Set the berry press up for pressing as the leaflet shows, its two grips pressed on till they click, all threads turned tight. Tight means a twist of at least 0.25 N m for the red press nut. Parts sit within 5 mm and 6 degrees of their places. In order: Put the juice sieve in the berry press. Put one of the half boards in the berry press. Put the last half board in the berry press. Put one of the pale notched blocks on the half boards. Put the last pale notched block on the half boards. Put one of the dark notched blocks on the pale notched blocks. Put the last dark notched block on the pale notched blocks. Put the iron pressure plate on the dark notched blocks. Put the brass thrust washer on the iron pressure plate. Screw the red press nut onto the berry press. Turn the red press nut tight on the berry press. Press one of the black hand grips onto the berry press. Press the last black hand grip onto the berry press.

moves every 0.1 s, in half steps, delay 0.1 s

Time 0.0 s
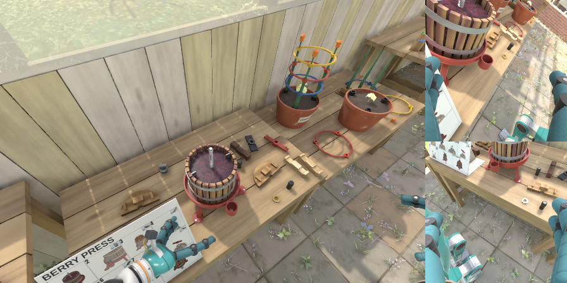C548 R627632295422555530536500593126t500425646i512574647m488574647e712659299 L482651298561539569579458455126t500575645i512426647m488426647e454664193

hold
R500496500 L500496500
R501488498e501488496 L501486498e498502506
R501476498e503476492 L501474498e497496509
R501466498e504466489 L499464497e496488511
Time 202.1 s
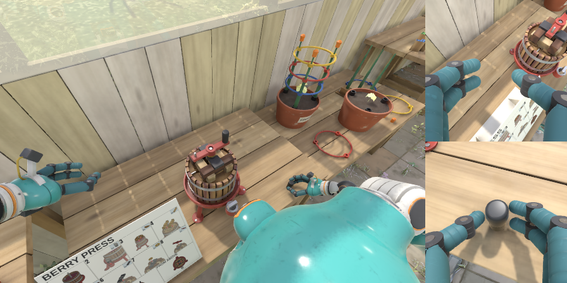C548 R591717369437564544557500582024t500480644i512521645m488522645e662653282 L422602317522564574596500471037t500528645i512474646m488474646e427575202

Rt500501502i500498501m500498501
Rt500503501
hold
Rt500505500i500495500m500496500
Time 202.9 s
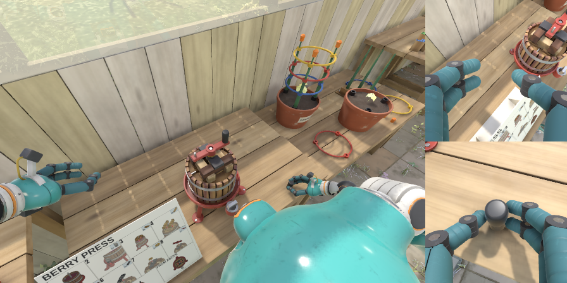C548 R591716369437564544557500582021t500480646i512520647m488518647e662653282 L422602317522564574596500471037t500528645i512474646m488474646e427575202

Rt500520491i500484494m500487495
Rt500527487i500478491m500480492
R500492500t500525488
R500478500i500478491
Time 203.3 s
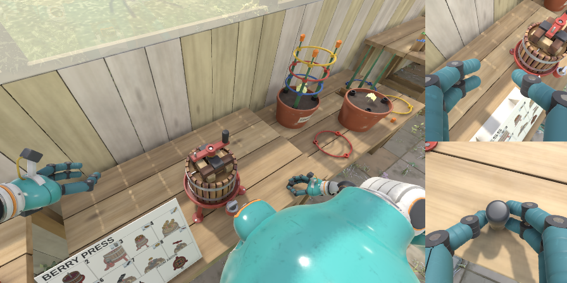C548 R591716369437564544557500582017t500484645i512518647m488517646e662652282 L422602317522564574596500471037t500528645i512474646m488474646e427575202

R500464500
R500458500
R500466500t500519491i500482493m500484494
R500482500t500516493i500484494m500486495
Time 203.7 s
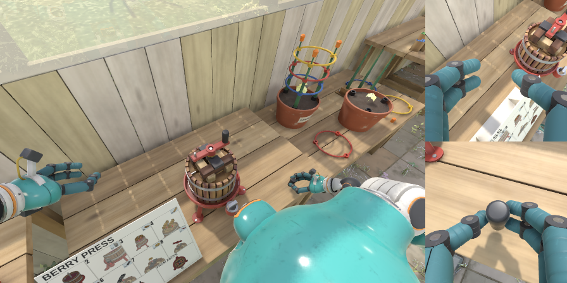C548 R591708369437565544557500582017t500484645i512518647m488517646e664649281 L422602317522564574596500471037t500528645i512474646m488474646e427575202

hold
hold
R488478499500492500500
R474452499500484500500
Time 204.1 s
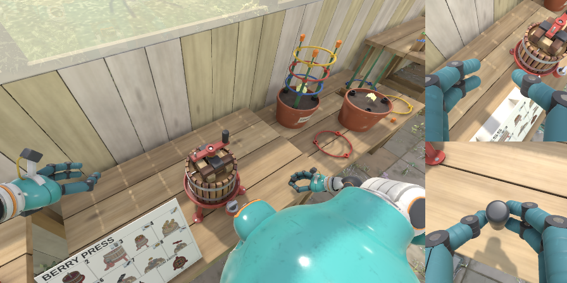C548 R591706369436565542555500583017t500483645i512518647m488517646e665648282 L422602317522564574596500471037t500528645i512474646m488474646e427575202

R462430499500476500500e521476543
R454416500500470500500e525472556
R448408498500468500500
R446406497500466500500
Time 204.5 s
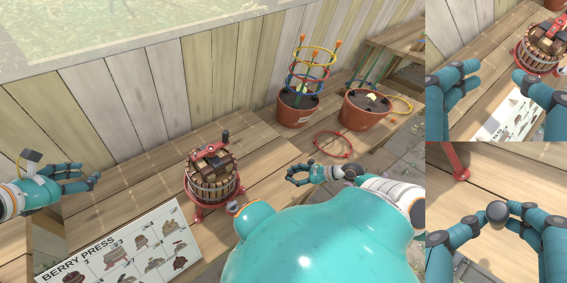C548 R581689369430565529537500593017t500483645i512518647m488517646e670642294 L422602317522564574596500471037t500528645i512474646m488474646e427575202

R447406496500466500500
R447406496499466502500
R446404497499466502500
R446404497500466500500t500518492i500483493
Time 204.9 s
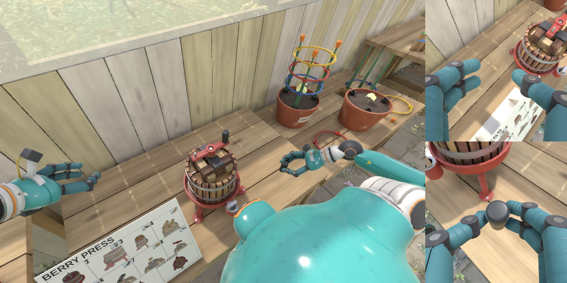C548 R570669367425565510513500599017t500483645i512518647m488517646e672635313 L422602317522564574596500471037t500528645i512474646m488474646e427575202

R446404497502466501500t500516493i500484494
R446406497502466501500t500518492i500483493
R446404497500466500500t500519492i500482493m500484494
R447404496499466502500
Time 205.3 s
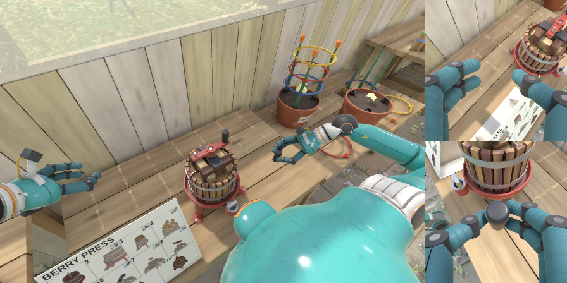C548 R559648366425566491488499599017t500483645i512518647m488517646e667625335 L422602317522564574596500471037t500528645i512474646m488474646e427575202

R445406496499466502500e459432593
R443412495500468500500e453416587
R447430496502474501500e459410564
R453448495501480503500t500520491i500481493
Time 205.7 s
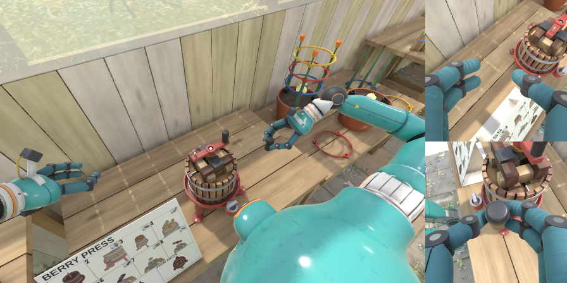C548 R548631365430566474465500594017t500483645i512518647m488517646e657608353 L422602317522564574596500471037t500528645i512474646m488474646e427576202

R457454495501484503500t500522490i500480492m500483493
R455458496500486500500e455488549
R447462496500486500500e437524561
R441466494499486502500e425544565
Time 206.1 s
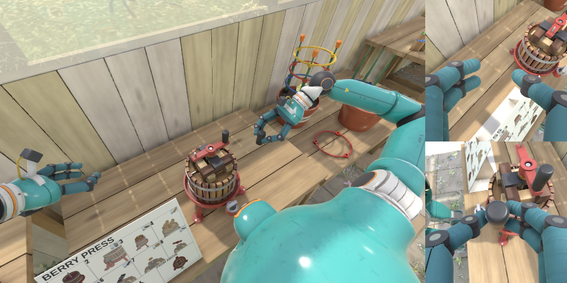C548 R538622364433566467455500589017t500483645i512518646m488517646e647605364 L422602317522564574596500471037t500528645i512474646m488474646e427576202

R434468491499486502500e414538563
R417474490500488500500e397526563
R401480489502490501500
R394494486502494501500
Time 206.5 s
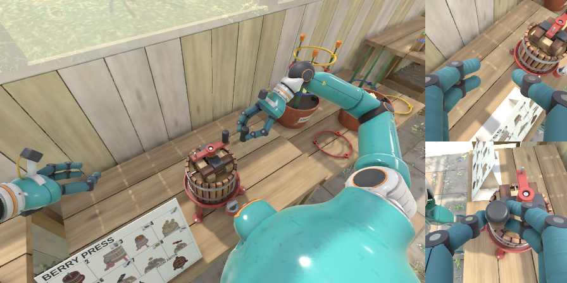C548 R521616362436566461447500585017t500483645i512518646m488517646e625611378 L422602317522564574596501471037t500528645i512474646m488474646e427575202

R394504486500496500500t500523489i500479491m500481492
R397510488t500524488
R402514487
R413518489
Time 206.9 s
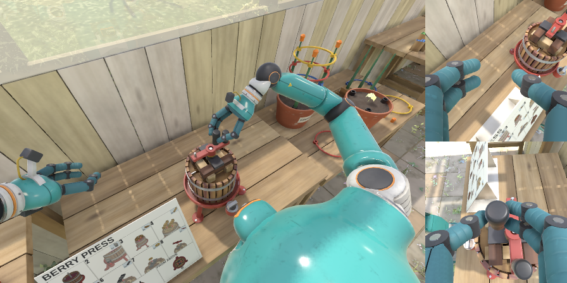C548 R499618359437566459445500584017t500483645i512518646m488517646e602613384 L422602317522564574596500471037t500528645i512474646m488474646e427575202

R428524492
R451530493
R473528496t500520491i500481492m500484494
R491516499t500516493i500484494m500487495
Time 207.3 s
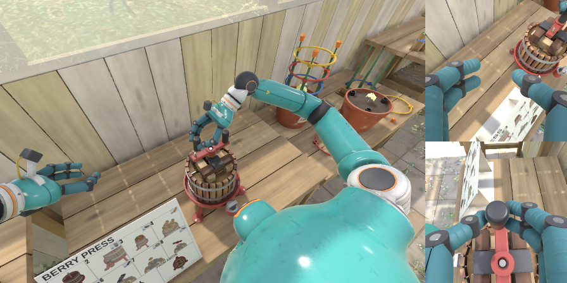C548 R487624358437566459445499584017t500483645i512518646m488517646e592616384 L422602317522564574596500471037t500528645i512474646m488474646e427575202

hold
hold
R496508499503502495500
R491516499506502492500t500525487i500478490m500480491
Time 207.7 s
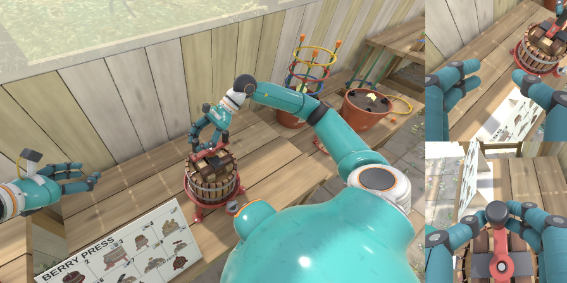C548 R487625358437567461446499584017t500483645i512518646m488517646e592616384 L422602317522564574596500471037t500528645i512474646m488474646e427575202

R493516500t500531483i500473487m500475489
R497510501
R500508500i500473487m500475489
R501508498
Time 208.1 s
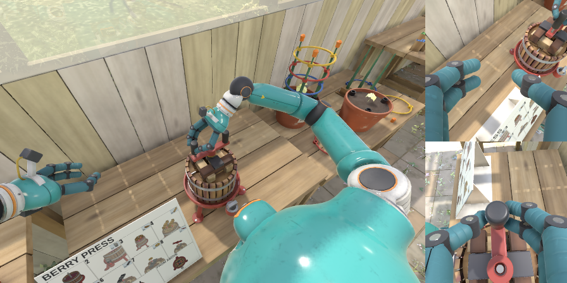C548 R486628358439569462446499584016t500484645i512517646m488516646e590616384 L422602317522564574596500471037t500528645i512474646m488474646e427575202

R500510500
R500510500
R500508500
R500506500
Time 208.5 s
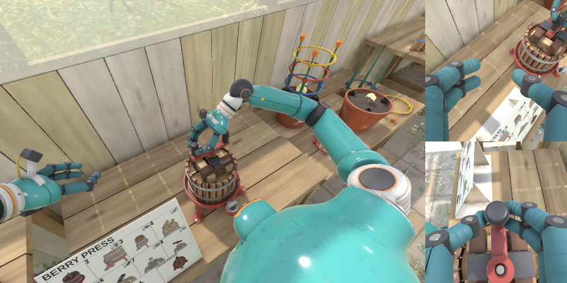C548 R486630358439569462446499584016t500484645i512517646m488516646e591617384 L422602317522564574596500471037t500528645i512474646m488474646e427575202

R500504500
hold
hold
hold
R500510500
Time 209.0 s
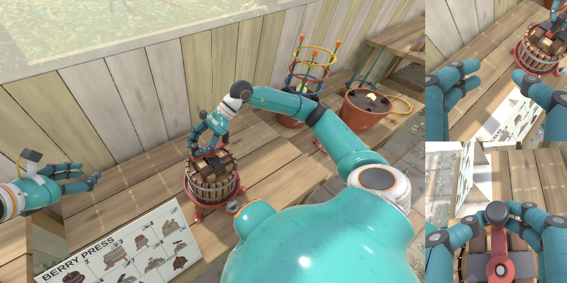C548 R486631358439569462446499584016t500484645i512517646m488516646e591618384 L422602317522564574596500471037t500528645i512474646m488474646e427575202

R499522502
R499526502
R499522502
R501530503t500535478i500469484m500473486
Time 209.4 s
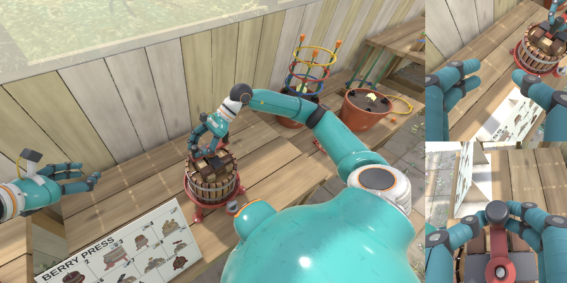C548 R486633358438568462446498584016t500484645i512517646m488516645e592619383 L422602317522564574596501470037t500528645i512474646m488474646e427575202

R501536503t500538475i500466482m500469484
R499536502t500541470i500464481m500467482
R498532503i500464480
R499522504
